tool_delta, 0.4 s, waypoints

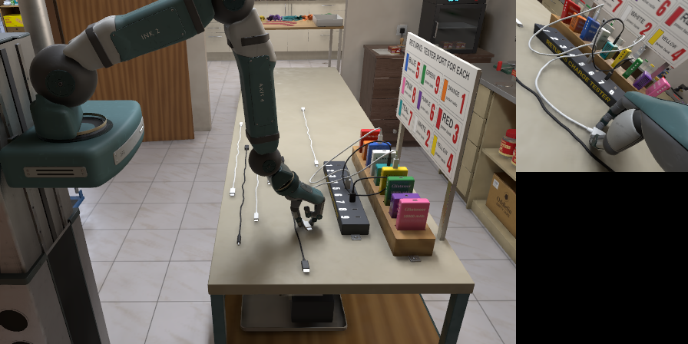R 118 625 939, -1 100 10, 99 0 13, 4, tips 15 33 124, 16 60 126, 7 44 69. Base. Camera 639, -1 45 89, 100 1 0

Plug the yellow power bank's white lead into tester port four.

R502498502499480471496t501507498i501495499m500501498 B500500499
